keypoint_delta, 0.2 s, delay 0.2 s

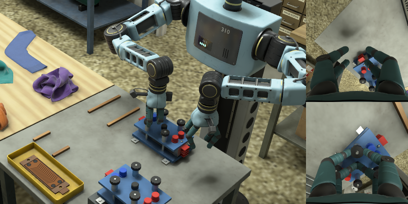R 93 1016 1310, 0 100 0, -6 0 100, 21, tips 18 -18 131, 19 19 131, -19 5 126, -19 -5 126. L 242 981 1173, 0 100 0, -99 0 -16, 38, tips 19 27 131, 19 -27 131, -19 -27 131, -19 27 131. Base. Camera 1125, 5 58 81, 100 -9 0

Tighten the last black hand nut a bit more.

R495476507503501494496500507t500495500i500504500m500505500r500496500 L500500500t500500500i500500500m500500500r500500500 B500500500
